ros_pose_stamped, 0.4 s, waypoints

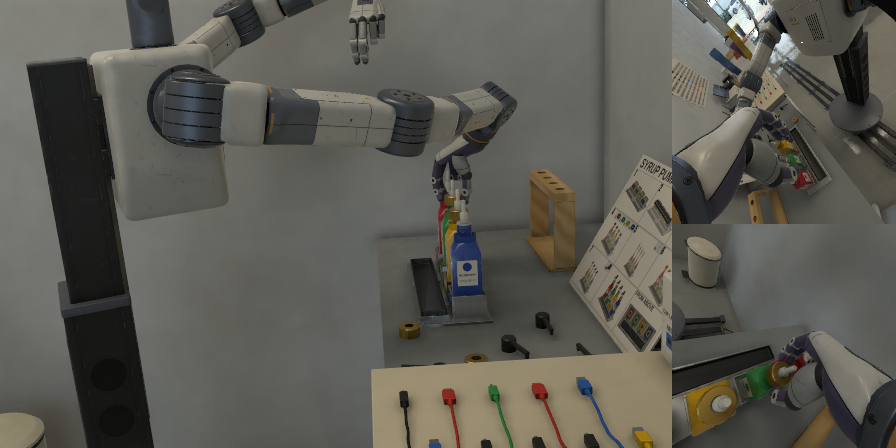R 637 52 195, 1 1 -100, -30 95 0, 45, tips 15 17 124, 24 77 126, 6 77 125, -10 40 66, -21 39 60. L 531 240 493, 0 0 -100, 50 87 0, 50, tips 15 -14 124, 24 -79 125, 6 -79 125, -10 -40 66, -22 -39 59. Base. Camera -142 -1372 587, 32 91 -26, 93 -36 -9
right_pose: {position: {x: 0.6366, y: 0.0521, z: 0.1955}, orientation: {x: -0.152, y: 0.988, z: 0.002, w: 0.004}}
right_gripper: {position: 0.0449}
right_thumb: {thumb_x: 0.0150, thumb_y: 0.0168, thumb_z: 0.1244}
right_index: {index_x: 0.0239, index_y: 0.0768, index_z: 0.1256}
right_middle: {middle_x: 0.0060, middle_y: 0.0766, middle_z: 0.1253}
right_ring: {ring_x: -0.0097, ring_y: 0.0403, ring_z: 0.0661}
right_little: {little_x: -0.0210, little_y: 0.0388, little_z: 0.0597}
left_pose: {position: {x: 0.5310, y: 0.2400, z: 0.4929}, orientation: {x: 0.258, y: 0.966, z: 0.001, w: 0.000}}
left_gripper: {position: 0.0497}
left_thumb: {thumb_x: 0.0146, thumb_y: -0.0143, thumb_z: 0.1244}
left_index: {index_x: 0.0240, index_y: -0.0788, index_z: 0.1254}
left_middle: {middle_x: 0.0060, middle_y: -0.0792, middle_z: 0.1253}
left_ring: {ring_x: -0.0102, ring_y: -0.0401, ring_z: 0.0661}
left_little: {little_x: -0.0217, little_y: -0.0395, little_z: 0.0592}
base: {forward: 0.0000, left: 0.0000, turn_left: 0.000}

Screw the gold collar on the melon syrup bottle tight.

right_pose: {position: {x: 0.6364, y: 0.0516, z: 0.1958}, orientation: {x: 0.081, y: 0.997, z: 0.001, w: 0.002}}
right_gripper: {position: 0.0172}
right_thumb: {thumb_x: 0.0165, thumb_y: 0.0425, thumb_z: 0.1197}
right_index: {index_x: 0.0222, index_y: 0.0628, index_z: 0.1239}
right_middle: {middle_x: 0.0060, middle_y: 0.0632, middle_z: 0.1226}
right_ring: {ring_x: -0.0097, ring_y: 0.0403, ring_z: 0.0631}
right_little: {little_x: -0.0210, little_y: 0.0388, little_z: 0.0567}
left_pose: {position: {x: 0.5308, y: 0.2397, z: 0.4927}, orientation: {x: 0.257, y: 0.966, z: 0.000, w: 0.005}}
left_gripper: {position: 0.0499}
left_thumb: {thumb_x: 0.0148, thumb_y: -0.0144, thumb_z: 0.1245}
left_index: {index_x: 0.0239, index_y: -0.0788, index_z: 0.1254}
left_middle: {middle_x: 0.0055, middle_y: -0.0800, middle_z: 0.1248}
left_ring: {ring_x: -0.0103, ring_y: -0.0402, ring_z: 0.0663}
left_little: {little_x: -0.0215, little_y: -0.0395, little_z: 0.0592}
base: {forward: 0.0001, left: 0.0001, turn_left: -0.001}
